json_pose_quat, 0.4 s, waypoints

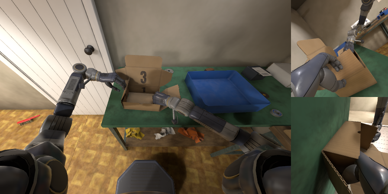R 540 -87 36, 82 -7 -57, 8 100 0, 0, tips 16 39 124, 25 52 125, 6 50 125, -10 43 56, -22 41 51. L 544 155 118, -3 -54 -84, 3 84 -54, 30, tips 15 -24 125, 23 -68 125, 6 -69 125, -10 -40 66, -22 -39 59. Base. Head 0 50. Camera 110 1 553, 64 0 -77, 0 -100 0
{"right": {"position": [0.540, -0.087, 0.036], "rotation": [0.461, 0.038, 0.886, -0.019], "gripper": 0.000, "thumb": [0.016, 0.039, 0.124], "index": [0.025, 0.052, 0.125], "middle": [0.006, 0.050, 0.125], "ring": [-0.010, 0.043, 0.056], "little": [-0.022, 0.041, 0.051]}, "left": {"position": [0.544, 0.155, 0.118], "rotation": [0.008, -0.020, -0.959, 0.283], "gripper": 0.030, "thumb": [0.015, -0.024, 0.125], "index": [0.023, -0.068, 0.125], "middle": [0.006, -0.069, 0.125], "ring": [-0.010, -0.040, 0.066], "little": [-0.022, -0.039, 0.059]}, "base": [0.000, 0.000, 0.000], "head": [0.000, 0.871]}

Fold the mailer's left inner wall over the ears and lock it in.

{"right": {"position": [0.540, -0.088, 0.033], "rotation": [0.469, 0.037, 0.882, -0.019], "thumb": [0.016, 0.063, 0.113], "index": [0.022, 0.043, 0.121], "middle": [0.005, 0.037, 0.116], "ring": [-0.010, 0.042, 0.056], "little": [-0.021, 0.041, 0.052]}, "left": {"position": [0.543, 0.150, 0.111], "rotation": [0.010, -0.026, -0.957, 0.290], "gripper": 0.033, "thumb": [0.015, -0.023, 0.124], "index": [0.024, -0.072, 0.126], "middle": [0.006, -0.071, 0.125], "little": [-0.021, -0.039, 0.059]}}
